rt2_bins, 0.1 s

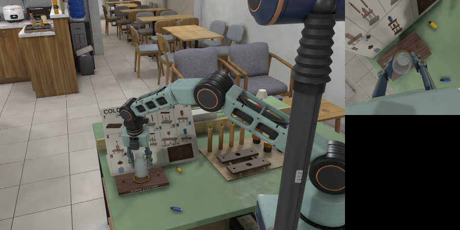R 405 569 100, 25 -2 -97, -5 -100 0, 55. Base. Camera -659 359 805, 91 6 -41, 6 -100 -2

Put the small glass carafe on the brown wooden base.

0 128 128 128 128 128 128 169 128 128 128
